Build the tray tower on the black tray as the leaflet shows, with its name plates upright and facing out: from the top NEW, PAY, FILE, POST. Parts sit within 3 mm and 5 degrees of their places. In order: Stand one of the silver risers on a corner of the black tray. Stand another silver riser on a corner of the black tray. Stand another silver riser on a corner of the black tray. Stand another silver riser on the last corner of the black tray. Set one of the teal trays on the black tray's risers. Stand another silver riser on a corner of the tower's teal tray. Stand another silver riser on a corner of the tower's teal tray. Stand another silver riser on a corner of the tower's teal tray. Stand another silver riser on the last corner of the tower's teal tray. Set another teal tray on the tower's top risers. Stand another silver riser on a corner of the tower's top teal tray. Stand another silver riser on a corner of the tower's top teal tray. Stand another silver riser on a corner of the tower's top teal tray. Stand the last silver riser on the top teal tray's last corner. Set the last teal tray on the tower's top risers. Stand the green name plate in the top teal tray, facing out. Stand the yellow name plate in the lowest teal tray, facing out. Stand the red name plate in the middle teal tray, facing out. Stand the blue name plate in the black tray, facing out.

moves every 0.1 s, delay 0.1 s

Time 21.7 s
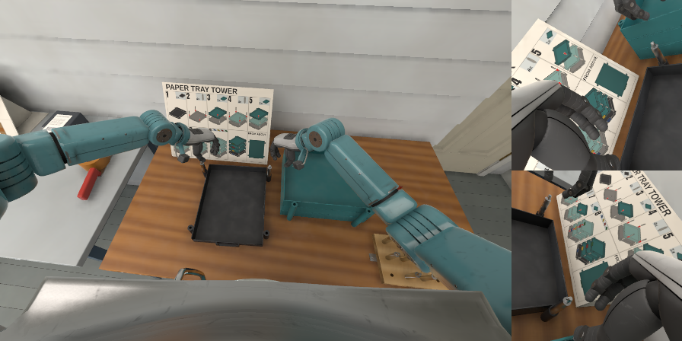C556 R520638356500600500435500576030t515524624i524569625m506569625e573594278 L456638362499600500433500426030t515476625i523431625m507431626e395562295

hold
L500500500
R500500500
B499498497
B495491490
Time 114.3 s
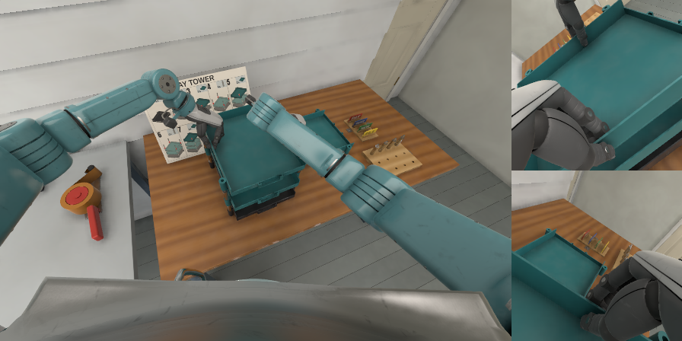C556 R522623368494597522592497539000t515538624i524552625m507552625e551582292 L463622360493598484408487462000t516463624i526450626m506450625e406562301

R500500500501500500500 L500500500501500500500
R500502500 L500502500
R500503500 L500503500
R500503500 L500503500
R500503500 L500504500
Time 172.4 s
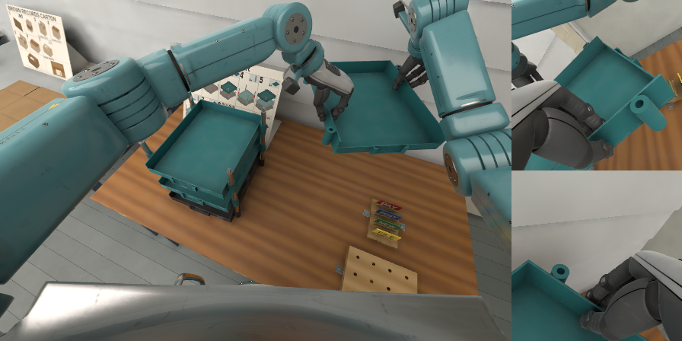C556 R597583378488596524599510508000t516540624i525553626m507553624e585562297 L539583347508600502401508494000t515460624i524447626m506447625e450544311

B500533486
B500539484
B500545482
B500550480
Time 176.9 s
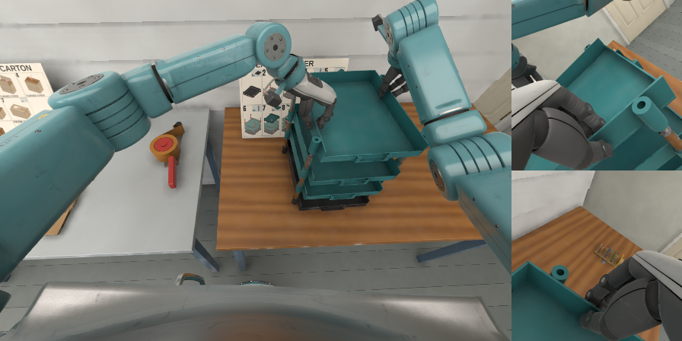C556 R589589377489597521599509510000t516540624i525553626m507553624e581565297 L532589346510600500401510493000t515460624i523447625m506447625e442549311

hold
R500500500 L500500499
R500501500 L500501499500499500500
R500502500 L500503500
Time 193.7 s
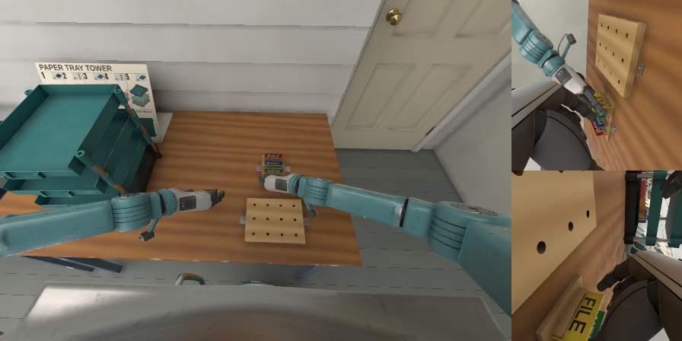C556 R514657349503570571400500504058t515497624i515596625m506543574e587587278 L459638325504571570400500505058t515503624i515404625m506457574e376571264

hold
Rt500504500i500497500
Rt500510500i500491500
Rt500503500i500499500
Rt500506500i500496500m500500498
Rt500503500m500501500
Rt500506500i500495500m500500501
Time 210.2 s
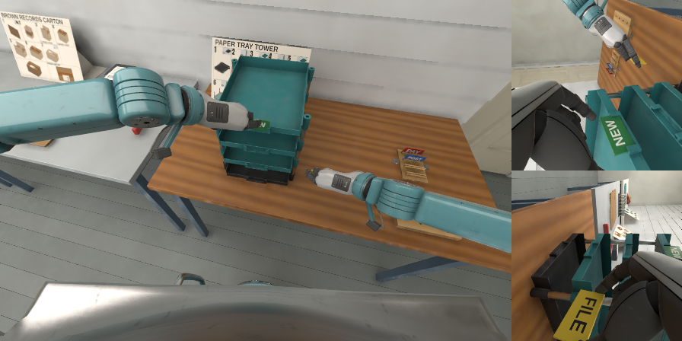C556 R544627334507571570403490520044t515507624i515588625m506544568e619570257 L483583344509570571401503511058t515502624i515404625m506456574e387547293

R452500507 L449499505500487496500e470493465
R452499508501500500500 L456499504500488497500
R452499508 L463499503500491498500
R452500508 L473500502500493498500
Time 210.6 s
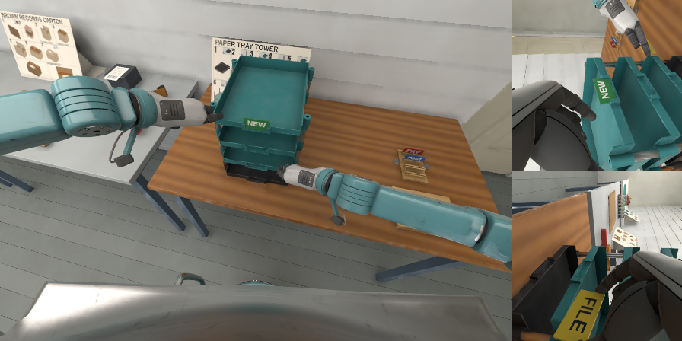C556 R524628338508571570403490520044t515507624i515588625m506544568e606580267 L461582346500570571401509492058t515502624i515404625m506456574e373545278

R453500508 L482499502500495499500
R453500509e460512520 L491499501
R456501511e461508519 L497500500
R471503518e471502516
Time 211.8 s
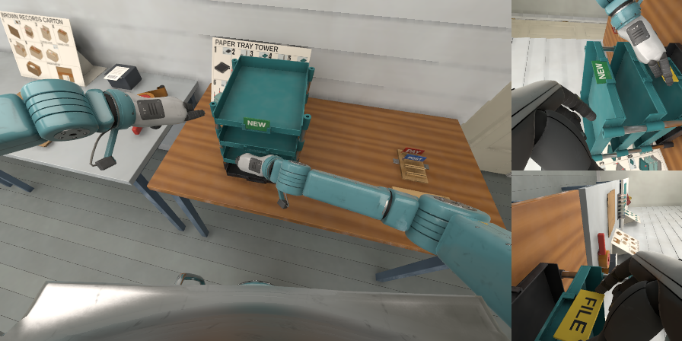C556 R495632350507570571403490520044t515507624i515588625m506544568e580588281 L453582346496570571402510485058t515502624i515404625m506456574e370544272

R501500504
R501499504
R501500503
R503500502500501500500
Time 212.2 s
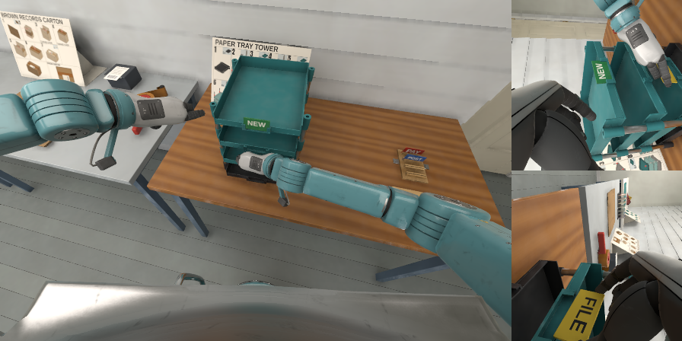C556 R496632352507570571403490520044t515507624i515588625m506544568e579587282 L453582346496570571402510485058t515502624i515404625m506456574e370544272

R505500500
R506501499
R506501499
R504501499
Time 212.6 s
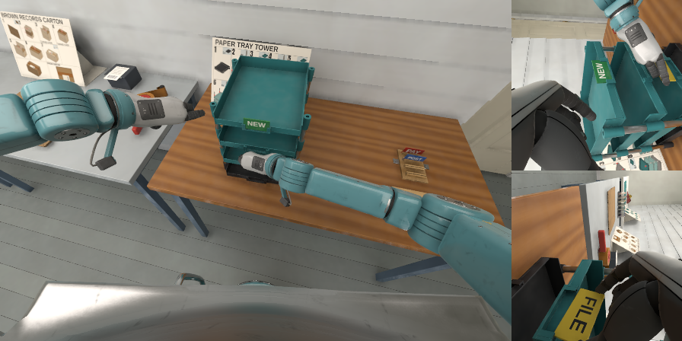C556 R498632352508570571403490521044t515507624i515588625m506544568e581587282 L453582346496570571402510485058t515502624i515404625m506456574e370544272

R502502499
R501504500
R500505500
R499505500500500498500
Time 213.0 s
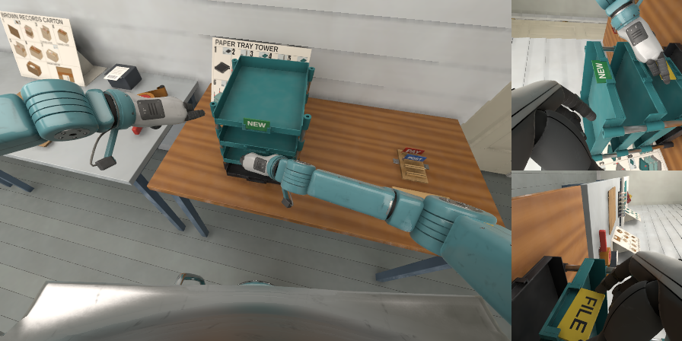C556 R499633352508570571403490521044t515507624i515588625m506544568e581588281 L453582346496570571402510485058t515502624i515404625m506456574e370544272

R498505499499500496500
R497505499499500494500
R496505500499500493500
R497503500499500495500
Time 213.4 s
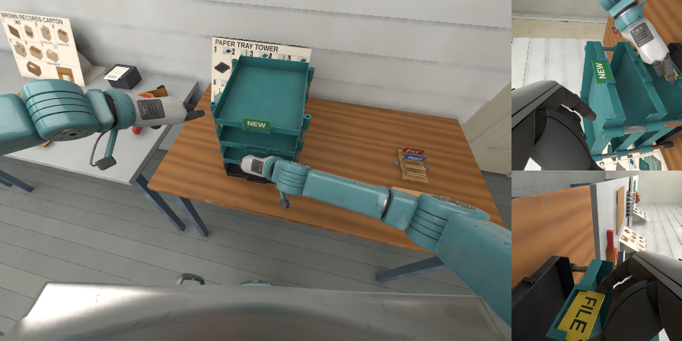C556 R498635351513570570402496521044t515507624i515588625m506544568e579588282 L453582346496570571402510485058t515502624i515404625m506456574e370544272

hold
hold
Rt501504500i500496500
Rt501502500i500499500
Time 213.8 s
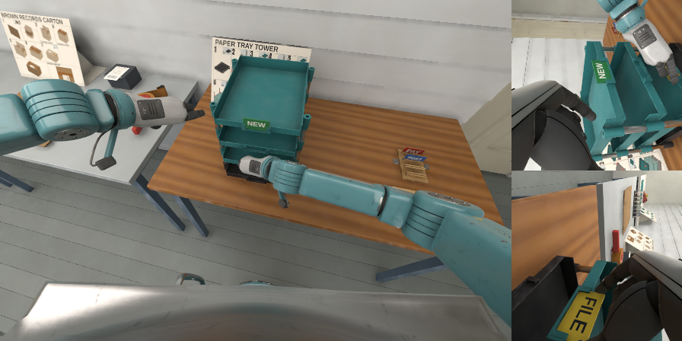C556 R497636351515571569402500521044t515507624i515588625m506544568e578587283 L453582346496570571402510485058t515502624i515404625m506456574e370544272

Rt500499500i500501500
Ri500501500
Rt500498500i500502500
Rt500498500i500503500
Rt500495500i500505500
Rt500493500i500506500m500500503
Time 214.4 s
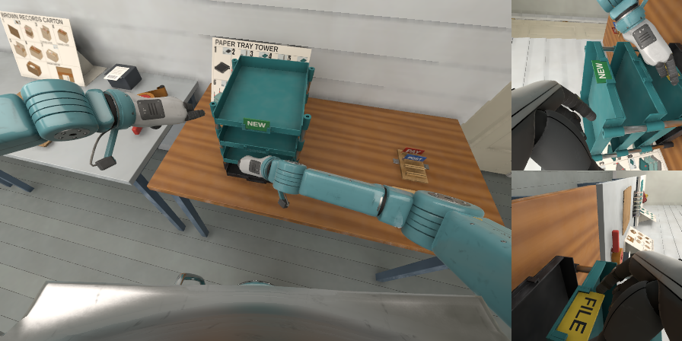C556 R497636351515571569402500521049t515504624i515591625m506544568e578587283 L453582346496570571402510485058t515502624i515404625m506456574e370544272

Rm500500504
Rm500500504
Rm500500503
hold
hold
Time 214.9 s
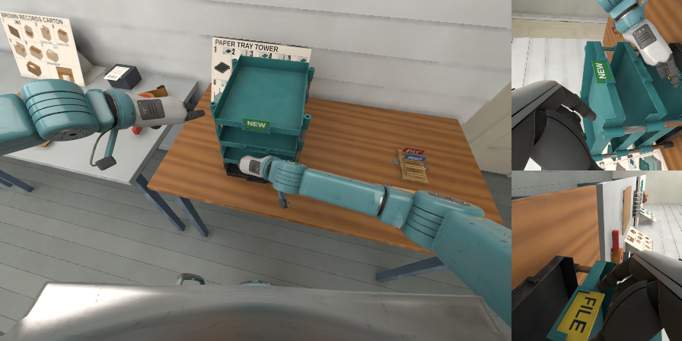C556 R497636351515571569402500521057t515498624i515596625m506544573e578587283 L453582346496570571402510485058t515502624i515404625m506456574e370544272

R499494493 L505504496
R497488484 L511510491500502500500
R502483474500499500500 L518517485500503501500
R510482466 L523522480500504502500
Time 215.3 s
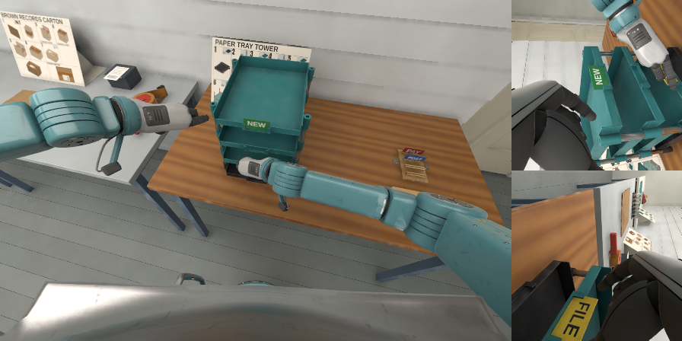C556 R497632347515570569402499521057t515498624i515596625m506544574e579587282 L456585344497570571401510486058t515502624i515404625m506456574e370545273

R520485464500499500500 L527524478500504502500
R528489465500498500500e535494483 L527525478500504502500
R532493465500497499500 L523522481500504501500
R533494466 L519518484500503501500
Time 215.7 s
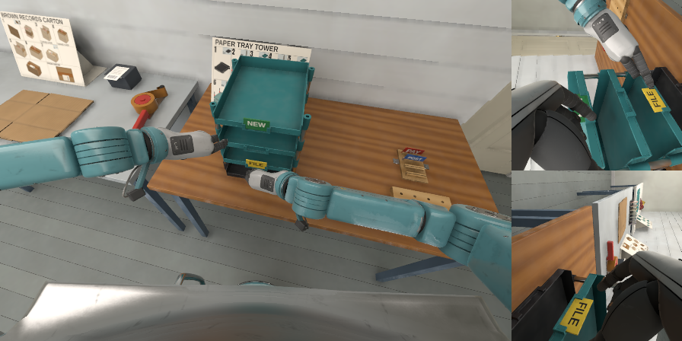C556 R506626331513570570402499518057t515498624i515596625m506544574e591586276 L467596334499570571401507492058t515502624i515404625m506456574e374554277

R529494470499498500500 L514513488500503501500
R524495475 L510510491
R518497482500499500500 L505506496
R513497487 L502502498
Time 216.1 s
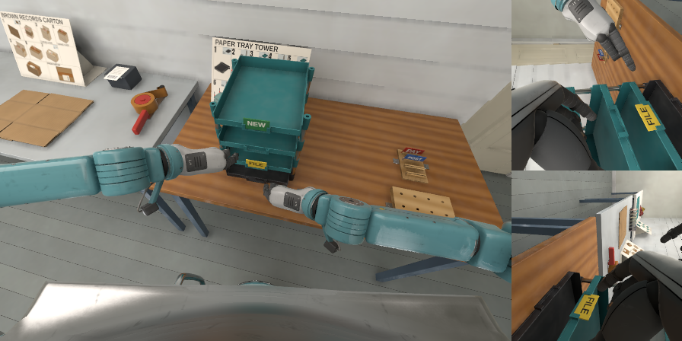C556 R517624319511571570401500516057t515498624i515596625m506544574e605582266 L472601330501570571400506495058t515502624i515404625m506456574e378560279

R507498493 L500500500
hold
hold
hold
hold
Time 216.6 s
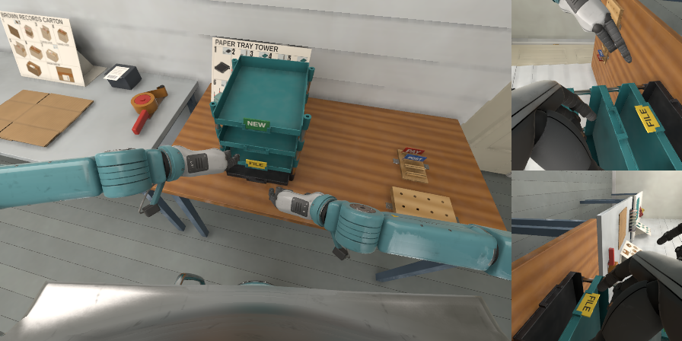C556 R520623316511571570401500515057t515498624i515596625m506544574e608581263 L473601329501570571400506495058t515502624i515404625m506456574e378560279

R500500500500499500500 B500499500
B501494499
B503486497
B504478496
L502500500500500501500 B505470495
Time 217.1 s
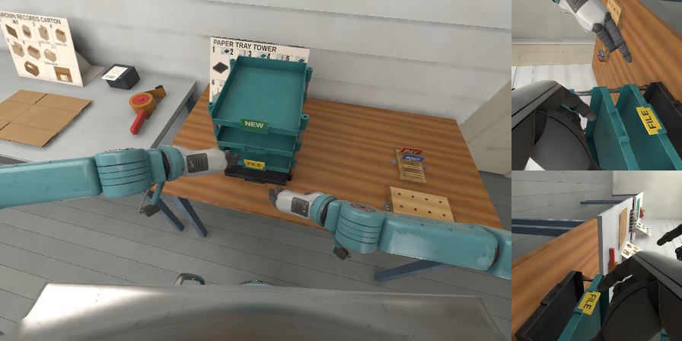C556 R520623316510571570401500515057t515498624i515596625m506544574e609580263 L473601330501570571400507495058t515502624i515404625m506456574e379560279

L501500500 B506463494
B507457492
B508451491
B509446490
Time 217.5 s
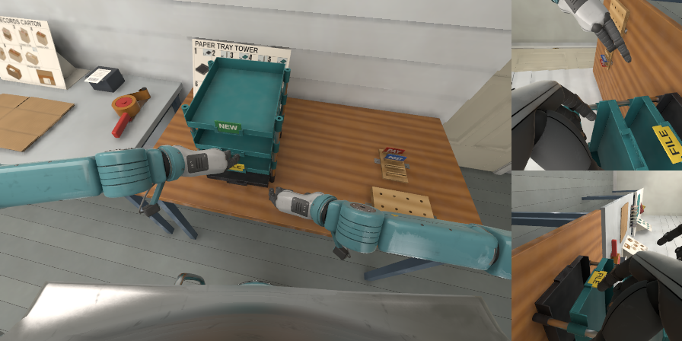C556 R520623316510571570401500515057t515498624i515596625m506544574e609580263 L473601330501570571400506495058t515502624i515404625m506456574e379560279

B510441490
B510437489
B511435488
B511433488
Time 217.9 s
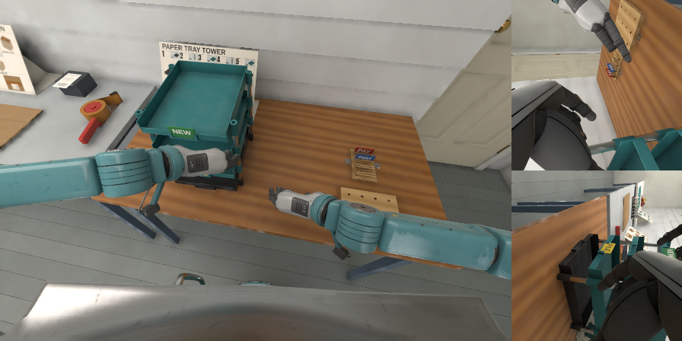C556 R520623316510571570401500515057t515498624i515596625m506544574e609580263 L473601330501570571400506495058t515502624i515404625m506456574e379560279

B511432488
B511433488
B511434488
B510435488
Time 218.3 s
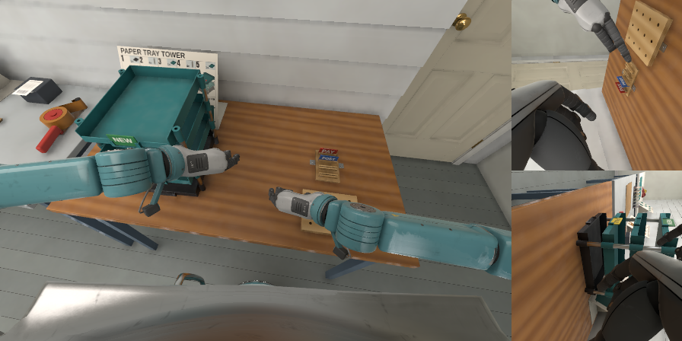C556 R520623316510571570401500514057t515498624i515596625m506544574e608580263 L472601330501570571400506495058t515502624i515404625m506456574e378560279

B510438489
B510442490
B509447490
B508453491
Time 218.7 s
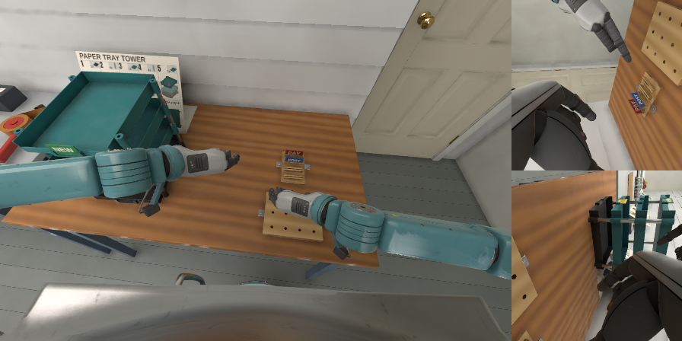C556 R520623316510571570401499514057t515498624i515596625m506544574e608580263 L472601330501570571400506495058t515502624i515404625m506456574e378560279

B507459493
B506465494
B504472495
B503479496
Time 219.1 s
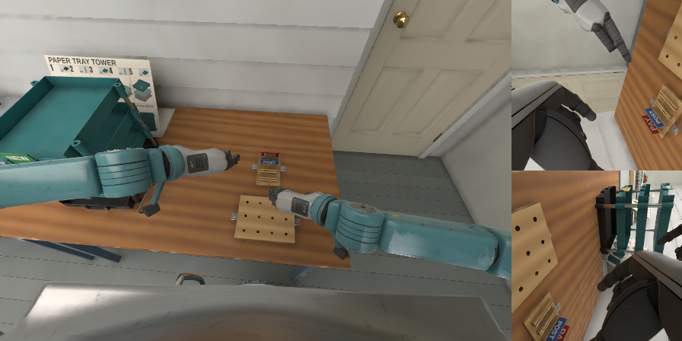C556 R520623316510571570401499514057t515498624i515596625m506544574e608580263 L472601330501570571400506495058t515502624i515404625m506456574e378560279

R499500499 B502487498
hold
hold
hold
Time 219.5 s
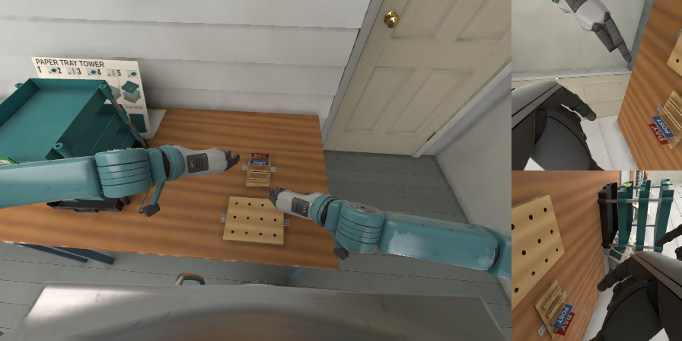C556 R520623316510571570401499514057t515498624i515596625m506544574e608580263 L472601329501570571400506495058t515502624i515404625m506456574e378560279

hold
hold
hold
hold
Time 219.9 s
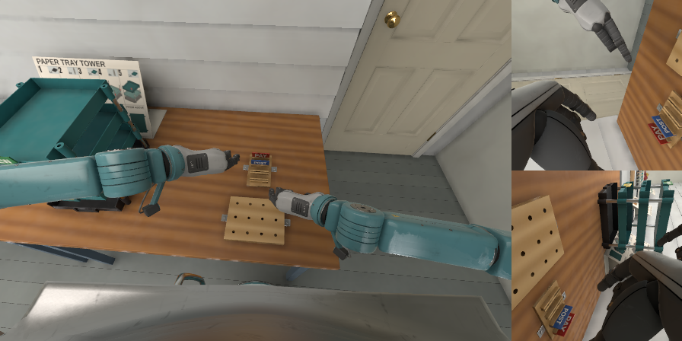C556 R520623316510571570401500515057t515498624i515596625m506544574e608580263 L473601330501570571400506495058t515502624i515404625m506456574e378560279

hold
R500505500e499510495 L500505500e500511498
R500513500e498523490 L500513500e501524496
R500521500e497531489 L500521500e501534495
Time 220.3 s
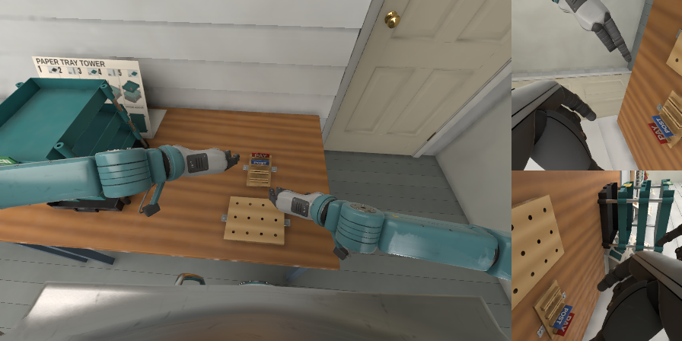C556 R520623316510571570401500515057t515498624i515596625m506544574e608581262 L472601329501570571400506495058t515502624i515404625m506456574e378561278

R500526500e497533489 L500526501e502537495
R500526500500500500500e497532490 L500526501e502535496
R500523500e497529493 L500523500500500500500e501531498
R500520500e498528494 L500520499e501530498
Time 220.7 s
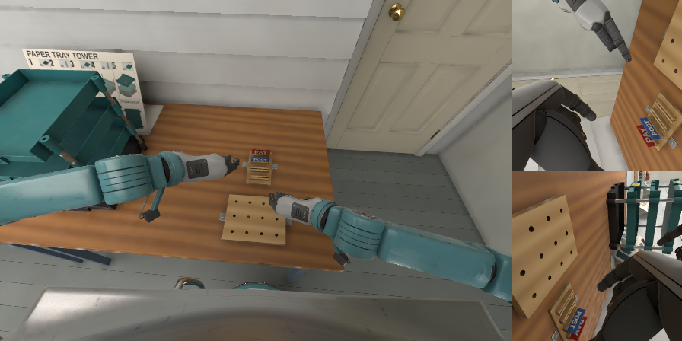C556 R520625314510571570401500514057t515498624i515596625m506544574e607586255 L472603327501571571400506495058t515502624i515404625m506456574e379567274

R500520500e497529493 L501520500e501531498
R500517500e497528494 L500517500e501529499
R500510500e498523496 L500509500e501524500
R500502500e498512497 Le501513499
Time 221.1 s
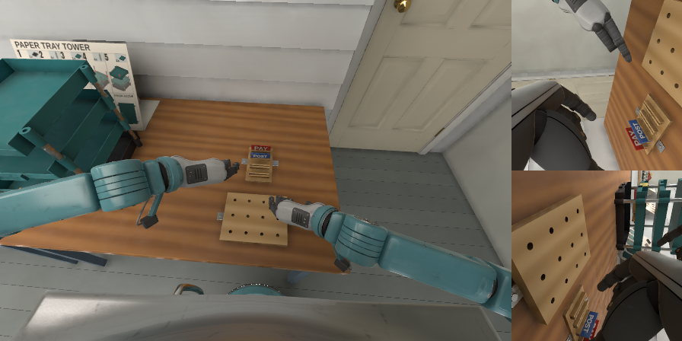C556 R520625311510571570401500514057t515498624i515596625m506544574e606589249 L472602324501571571400506496058t515502624i515404625m506456574e379571270

hold
hold
hold
hold
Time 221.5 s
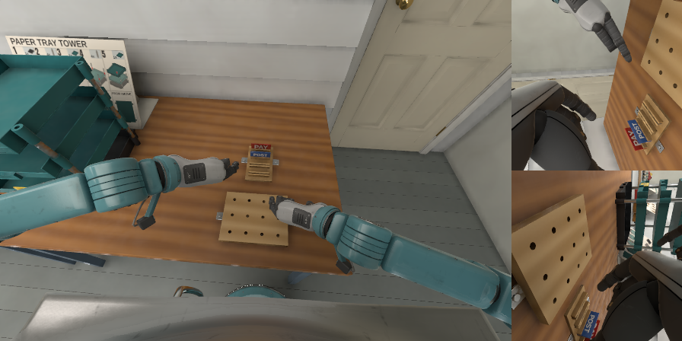C556 R520623310510571570401500514057t515498624i515596625m506544574e606590248 L472600323501570571400506496058t515502624i515404625m506456574e379572269

R509499509 L506505508500501500500
R519497519500499500500 L513509517500502501500
R529495530500498500500 L520513527500502501500
R535494536500497500500 L524516533500503501500
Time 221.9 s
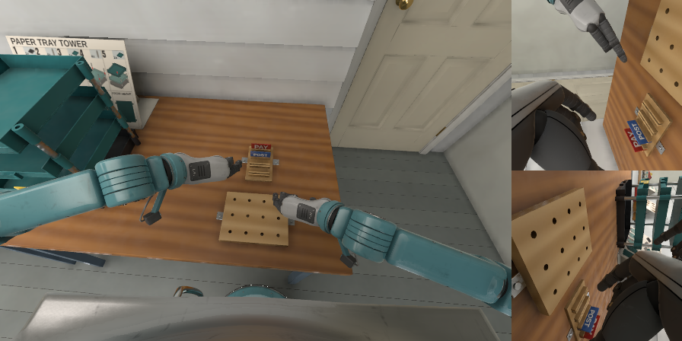C556 R525622315509571570401500513057t515498624i515596625m506544574e611584251 L476603328501570571400505497058t515502624i515404625m506456574e385575274

R539493538500497500500 L525517536500504502500
R538493538500498500500 L526517536500504502500
R533494534500498500500 L526517535500504501500
R527494527 L526517535501503501500
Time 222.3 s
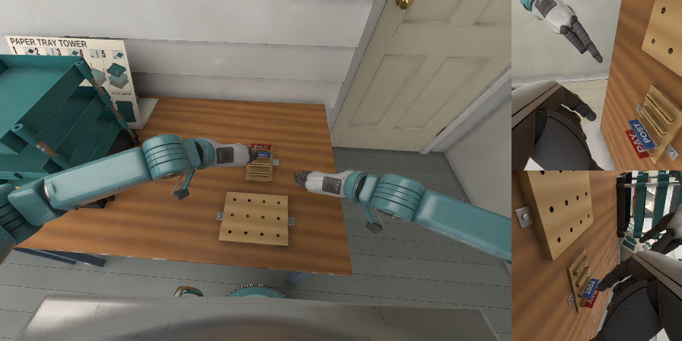C556 R539619329507571570401500510057t515498624i515596625m506544574e618572254 L486610342503571571400502502058t515502624i515404625m506456574e394577282

R520495519500499500500 L526518536501503501500
R514497513 L525520534500504501500
R507499507 L519527527500503501500
L512536517
